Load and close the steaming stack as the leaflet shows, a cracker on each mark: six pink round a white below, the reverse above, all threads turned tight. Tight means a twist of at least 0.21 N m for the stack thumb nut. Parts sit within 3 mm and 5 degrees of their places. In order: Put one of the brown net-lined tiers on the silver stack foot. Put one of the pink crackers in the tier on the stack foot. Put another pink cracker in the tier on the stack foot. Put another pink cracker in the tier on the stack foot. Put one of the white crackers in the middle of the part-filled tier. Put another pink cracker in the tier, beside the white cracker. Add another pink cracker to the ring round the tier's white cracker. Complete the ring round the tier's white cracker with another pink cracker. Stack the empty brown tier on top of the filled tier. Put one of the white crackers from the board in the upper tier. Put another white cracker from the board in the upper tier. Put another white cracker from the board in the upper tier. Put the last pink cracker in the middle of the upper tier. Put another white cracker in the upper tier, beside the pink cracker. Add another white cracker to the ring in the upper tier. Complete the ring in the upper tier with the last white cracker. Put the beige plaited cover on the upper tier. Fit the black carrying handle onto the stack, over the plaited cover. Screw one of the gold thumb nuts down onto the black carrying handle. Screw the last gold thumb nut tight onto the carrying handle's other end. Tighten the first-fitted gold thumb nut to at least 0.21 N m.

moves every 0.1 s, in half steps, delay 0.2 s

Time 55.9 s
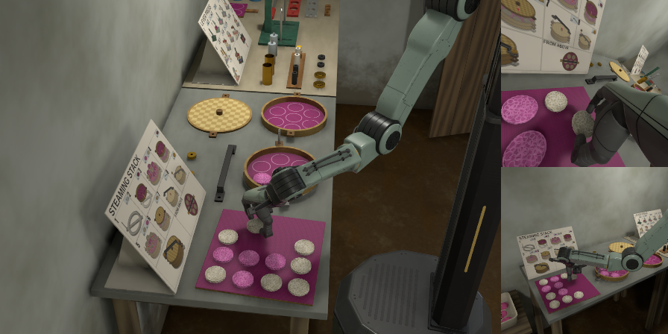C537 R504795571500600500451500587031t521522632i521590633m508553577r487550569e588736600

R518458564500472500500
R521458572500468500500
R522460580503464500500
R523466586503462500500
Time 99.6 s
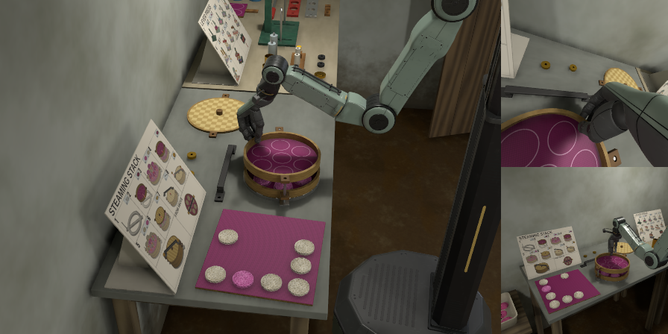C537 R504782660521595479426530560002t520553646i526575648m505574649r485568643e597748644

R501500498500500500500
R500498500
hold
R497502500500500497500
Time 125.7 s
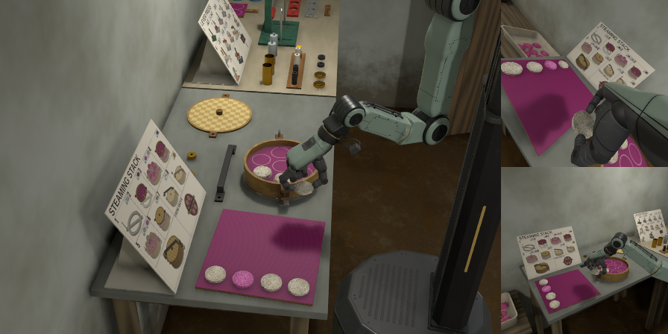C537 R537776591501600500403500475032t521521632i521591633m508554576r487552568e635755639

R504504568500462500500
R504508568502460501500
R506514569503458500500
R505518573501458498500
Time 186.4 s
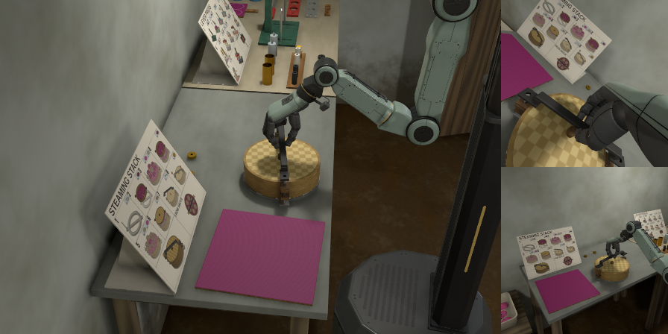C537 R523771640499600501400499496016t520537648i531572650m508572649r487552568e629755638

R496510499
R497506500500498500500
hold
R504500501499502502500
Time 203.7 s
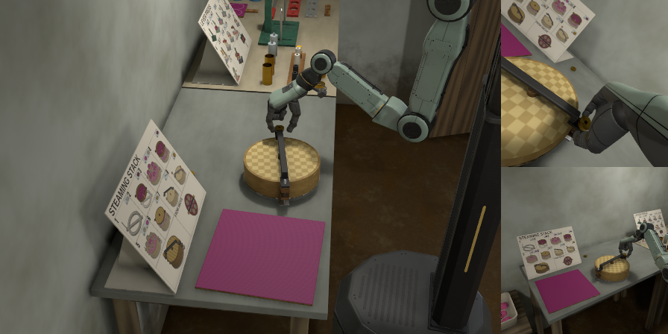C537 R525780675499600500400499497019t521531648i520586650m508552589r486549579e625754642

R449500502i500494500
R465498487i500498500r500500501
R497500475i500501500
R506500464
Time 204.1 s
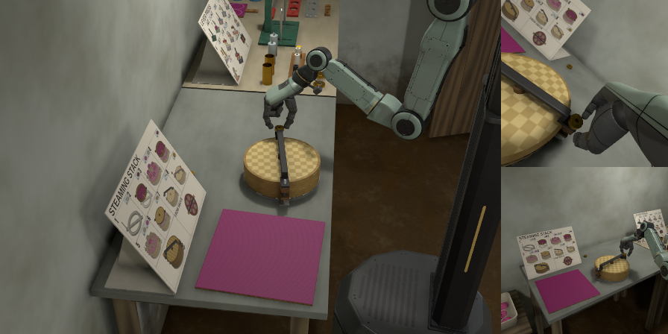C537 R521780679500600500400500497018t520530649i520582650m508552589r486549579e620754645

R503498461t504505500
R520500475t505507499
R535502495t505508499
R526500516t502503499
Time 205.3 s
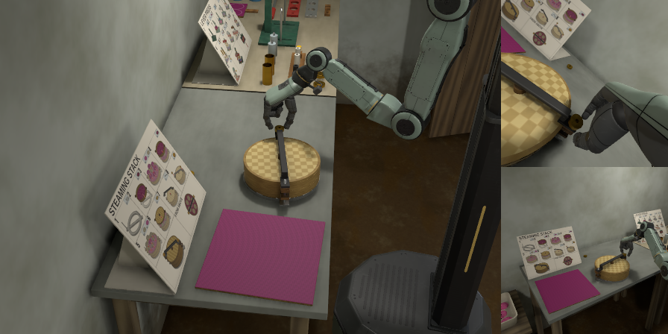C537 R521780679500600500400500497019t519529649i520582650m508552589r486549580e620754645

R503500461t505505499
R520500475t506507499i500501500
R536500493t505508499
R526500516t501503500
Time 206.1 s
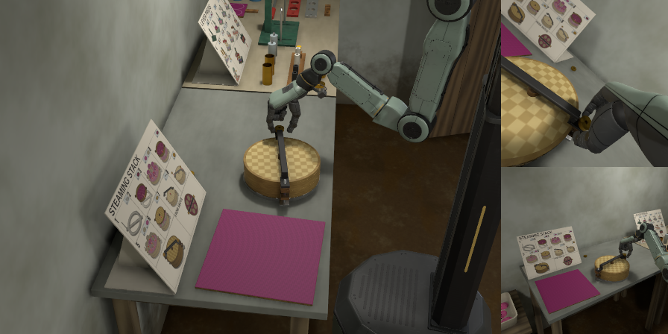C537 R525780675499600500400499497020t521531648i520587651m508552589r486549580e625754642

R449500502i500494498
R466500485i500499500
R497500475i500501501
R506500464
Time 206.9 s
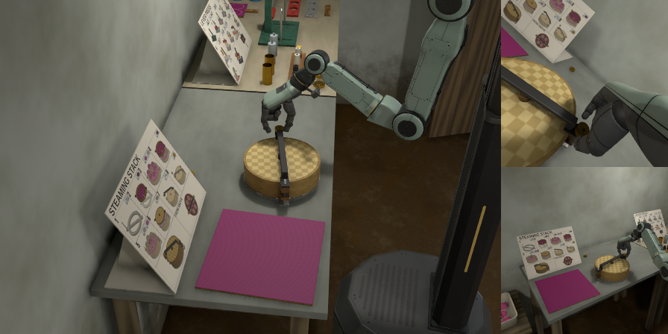C537 R521780672500600500400500497024t517525649i520583650m508552589r486549580e623754642

R507500501t501503500
Rt498498500
R500500500
R502500501
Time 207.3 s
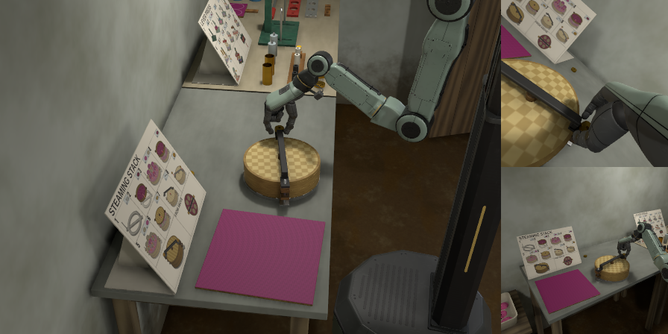C537 R523780671500600500400500497016t522533649i520583650m508552589r486549580e625754642

R514498501
R523496503
R513496516
R500500528
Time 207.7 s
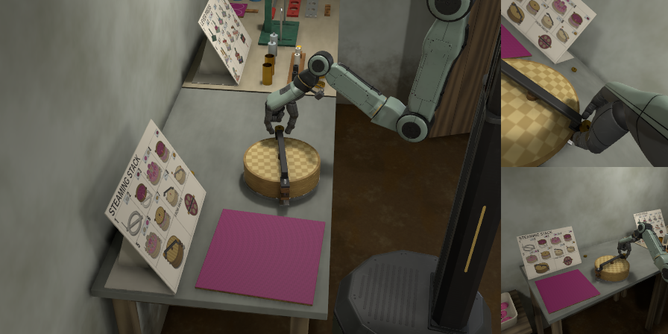C537 R525780672500600500400500497019t520530649i520583650m508552589r486549580e627754641

R504500537
R509500536i499494499
R481500520i500493499
R449500502i500493499
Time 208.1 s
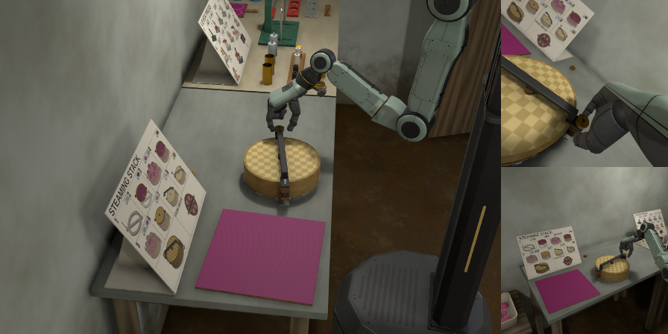C537 R526780677500600500400500497021t520530649i520587651m508552589r486549580e625754643

R463500485i500499500
R496500473i500501500
R506500464i500502500
R503498464t504505499
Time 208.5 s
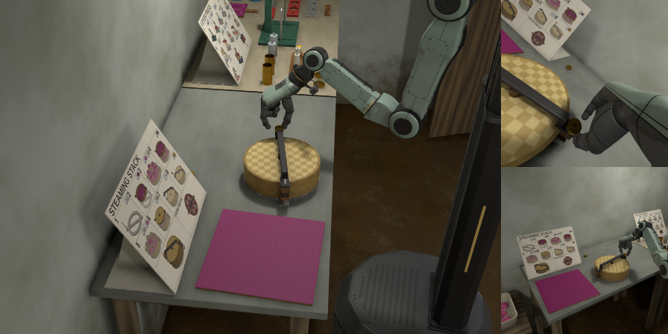C537 R520780677500600500400500497021t516526649i520581650m508552589r486549580e621754644

R520500475
R536502493t505507499
R526500516t502503500
R506498531t499500500
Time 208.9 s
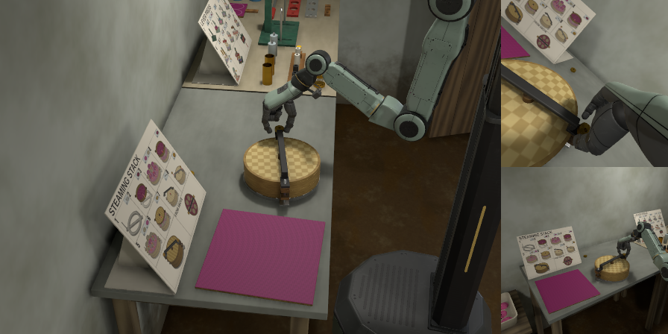C537 R522780672500600500400500497020t519528649i520583650m508552589r486549580e624754642

R505500538t498498500
R509500536i500495499
R479502519i500493499
R449500502i500493499
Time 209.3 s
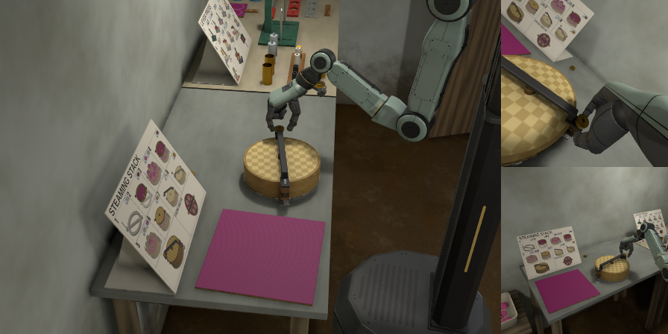C537 R526780677499600500400499497021t520530648i520587651m508552589r486549580e625754643

R465498487i500498500
R497500475i500501500
R506500464t502503500
R505498463t504504500
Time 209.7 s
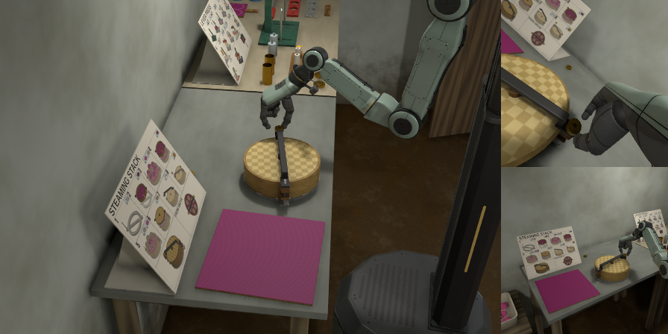C537 R519780678500600500400500497021t517527649i520581650m508552589r486549580e620753645

R520500475t506506500i500501500
R536502493t505508499
R526502516t501503500
R506500531t499500500
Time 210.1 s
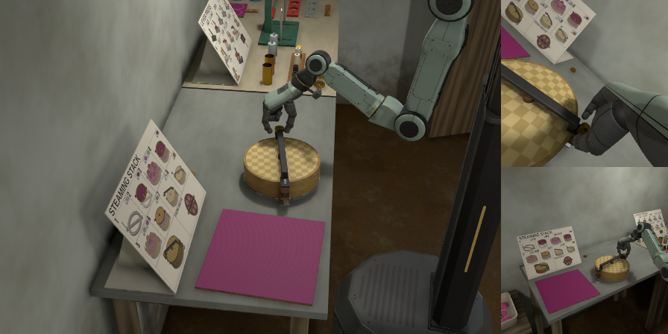C537 R523780671500600500400500497019t520529649i520582650m508552589r486549580e626754641

R505500538
R508500535t499499500i499494499
R479500519t499499500
R449500502i500493499
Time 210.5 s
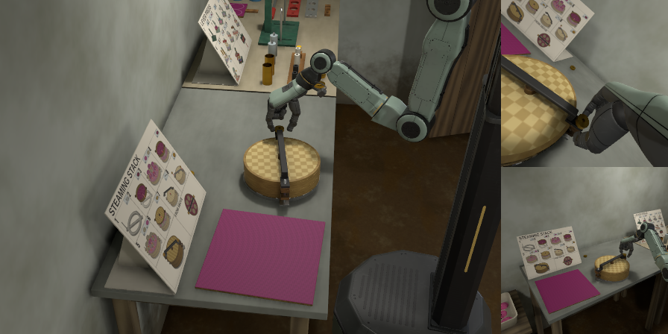C537 R525780677499600500400499497020t520531649i520587650m508552589r486549580e625754642

R465500487i500499500
R499500476
R506500464i500502501
R503498461t504504500
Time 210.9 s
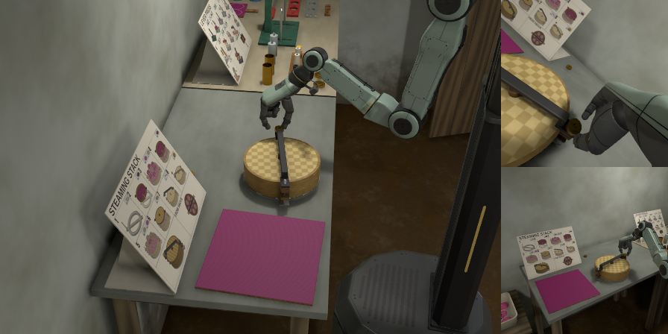C537 R519780678500600500400500497021t517527649i520581649m508552589r486549580e620753645

R520500475t506506500
R536502493t505508499
R526500516t502503500
R506500531t499500500
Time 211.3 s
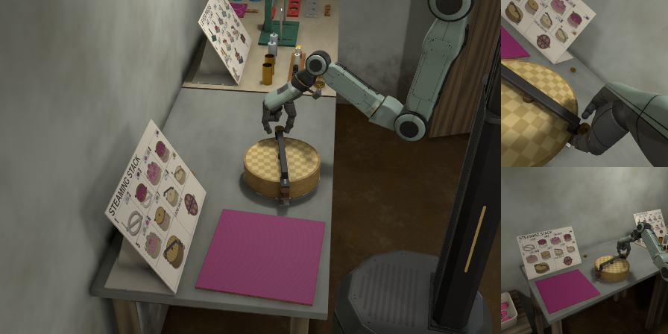C537 R523780671500600500400500497019t520529649i520583650m508552589r486549580e626754641

R507500536t498498500
R508500535i500494499
R478500521i500493498
R449500502i500493498
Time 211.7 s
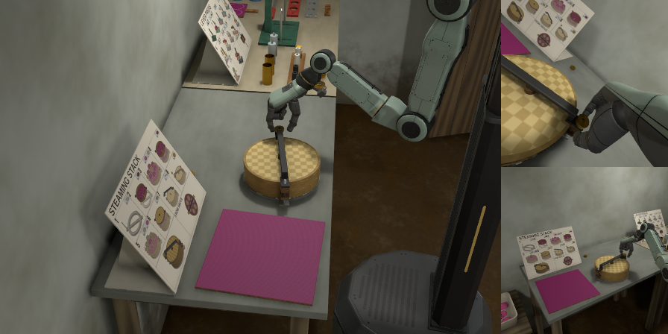C537 R525780676499600500400499497020t520531649i520588651m508552589r486549580e625754642

R465500487i499499499
R499500476i499501501
R506500464t503504500i500502501
R503500461
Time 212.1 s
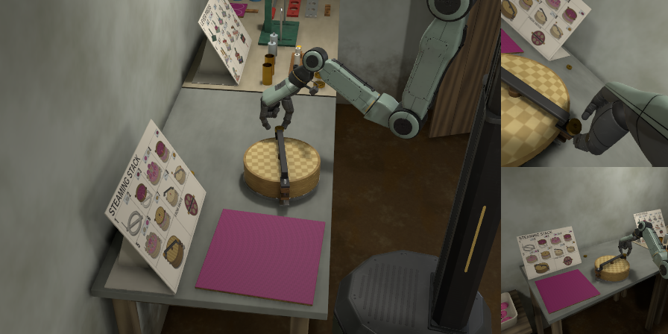C537 R520780677500600500400500497021t516526649i520581649m508552589r486549580e621754644

R520500475t506506500
R536500493t505508499
R526500516t502503500
R506500531t499500500
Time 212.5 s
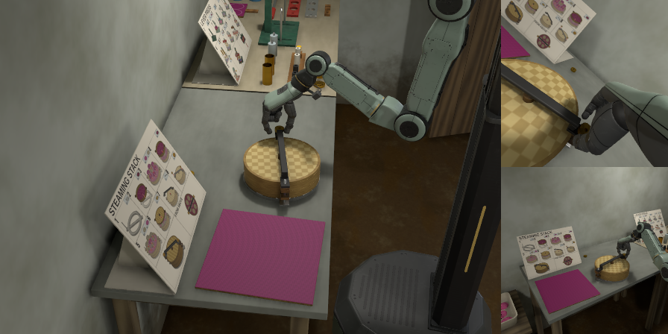C537 R523780671500600500400500497019t520529649i520583650m508552589r486549580e626754641

R507500536t498498500
R509500536i499495499
R479502522i499493499
R449500502
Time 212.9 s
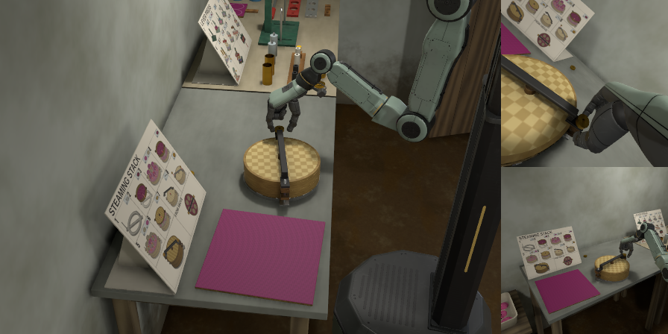C537 R526780677499600500400499497021t520530649i520587651m508552589r486549580e625754642

R463498485i500499500
R497500475i500501500
R506500464t502504500
R502500463t504505500
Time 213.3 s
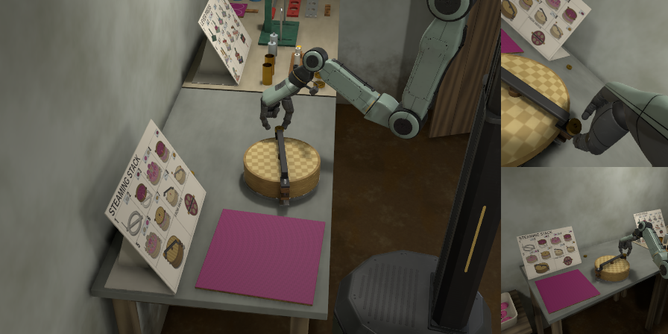C537 R520780677500600500400500497022t516526649i520582650m508552589r486549580e621754644

R507500475t506507499
R516500490t505508499
R514500499t504507499
Rt501502500
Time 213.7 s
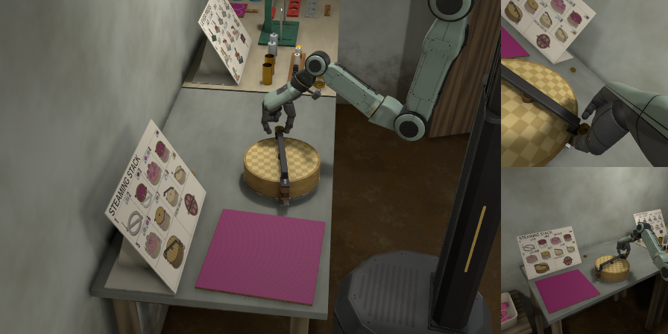C537 R522780671500600500400500497020t520528649i520582650m508552589r486549580e624754642

Rt499498500
Rt498497500
R499500502
hold
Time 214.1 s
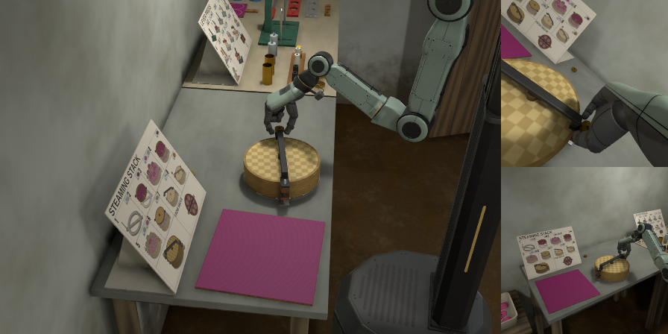C537 R523780671500600500400500497016t521532648i520582650m508552589r486549580e625754641

R507500501
R520498501
R518498510
R504498524
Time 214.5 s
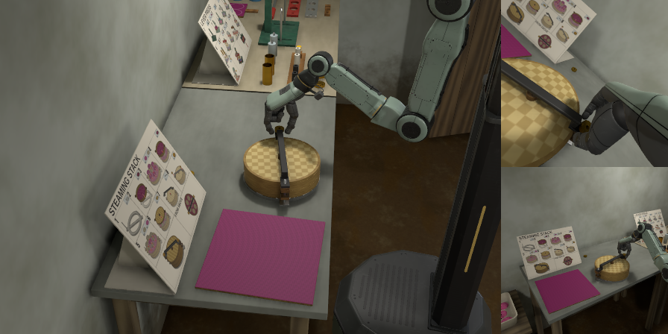C537 R523780672500600500400500497019t520530648i520582650m508552589r486549580e625754641

R501500534
R511500537i500495499
R497500529i500494499
R460500511i500493499
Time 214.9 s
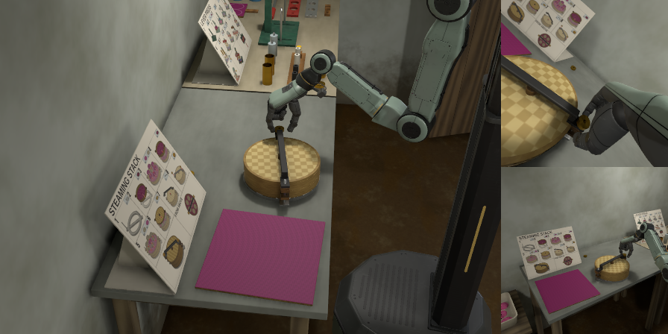C537 R525780675500600500400500497021t520530648i520587651m508552589r486549580e625754642

R452500492
R482500478i499500500
R504500470i500502500
R505500463t504504500
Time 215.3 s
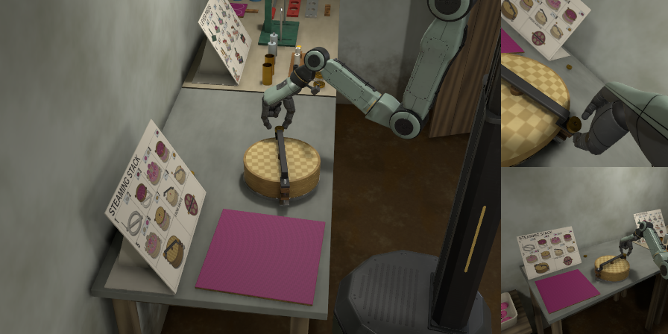C537 R519780678500600500400500497021t518527649i520581650m508552589r486549580e620754644

R511500468t505505500
R530500483t506507500
R532500505t504506500
R515502525t500501500
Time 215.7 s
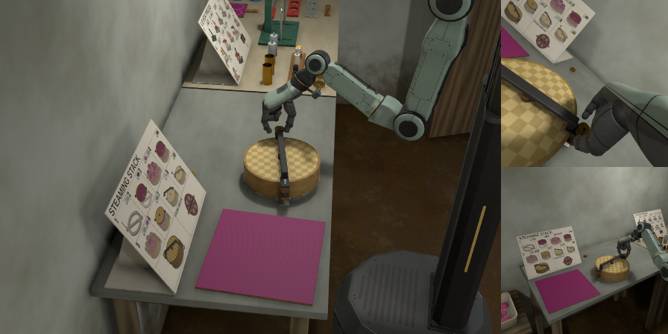C537 R521780672500600500400500497022t518527649i520583650m508552589r486549580e623754642

R505500535t498498500
R511500537i499495500
R496502527
R460502511i500493499
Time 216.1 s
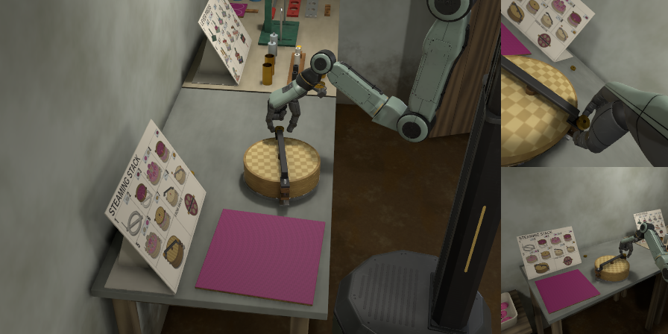C537 R525780675499600500400499497020t520531649i520587650m508552589r486549580e625754642

R452500492
R482498480i500500499
R506500471i500501500
R503500461t504504500
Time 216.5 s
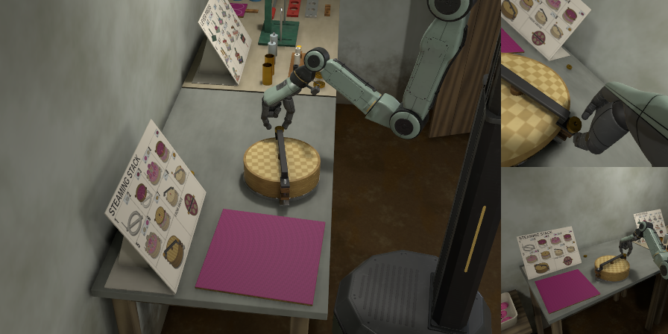C537 R520780678500600500400500497020t519528649i520581650m508552589r486549580e620753645

R509498466t505505500i500501501
R531500484t506508499
R535502505t504507499
R517500524t500501500
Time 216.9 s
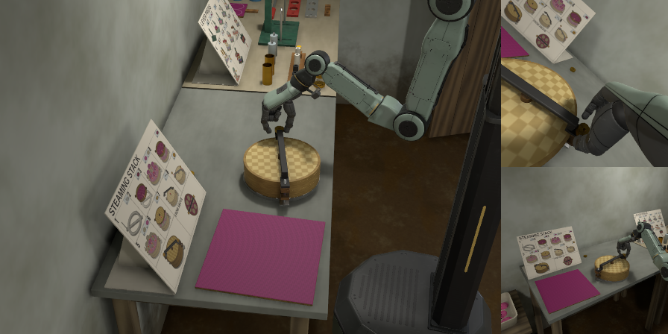C537 R522780672500600500400500497020t519528649i520583650m508552589r486549580e625754641

R503500534t498498500
R510502539i499495499
R496500530
R460500511i500493498
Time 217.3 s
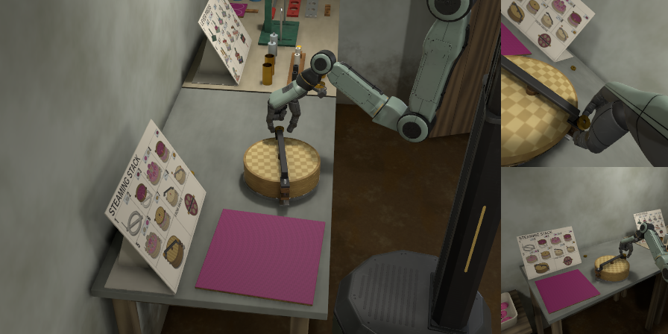C537 R525780676499600500400499497020t520531649i520587651m508552589r486549580e625754642

R452500492
R482500480i499500500
R504500470i500502501
R503500461t504504500
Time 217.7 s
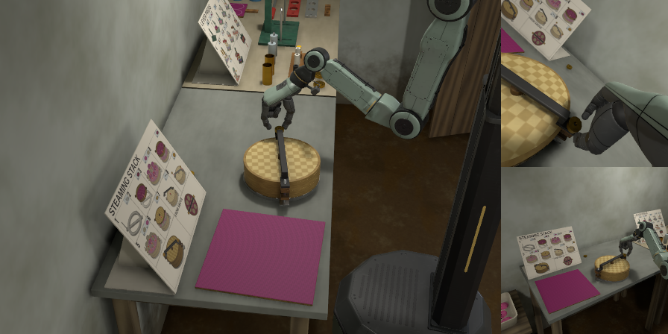C537 R519781678500600500400500497021t517526649i520581649m508552589r486549580e620754644

R511500468t506506500
R531500484t507508500
R533500504t505507500
R515502523t501501500
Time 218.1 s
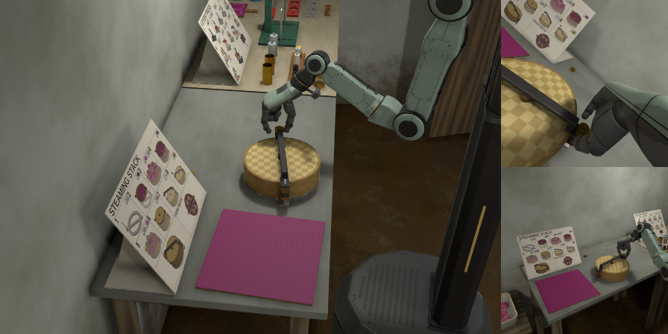C537 R521780672500600500400500497022t518526649i520583650m508552589r486549580e623754642

R505500535t498498500
R511500537i499496499
R497502529i499494499
R459502513i500493499
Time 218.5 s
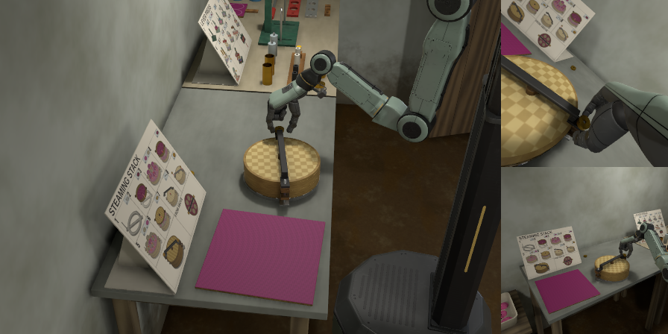C537 R525780676499600500400499497020t520531649i520587651m508552589r486549580e625754642

R451500494
R482500480i500500499
R507500469i500501500
R504500460t504504500
